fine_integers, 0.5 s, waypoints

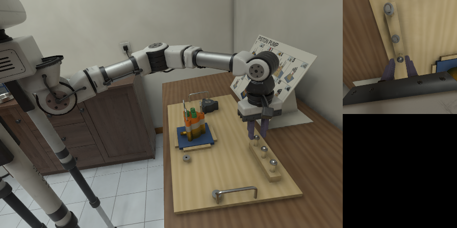R 768 -305 86, 0 -1 -100, -94 35 0, 28. Base. Camera 377 -665 504, 27 81 -52, 90 -41 -17
76781,-30537,8616,17913,-25774,66,2785,0,0,0

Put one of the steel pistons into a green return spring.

76721,-30514,9074,17905,-25767,83,0,27,-10,1
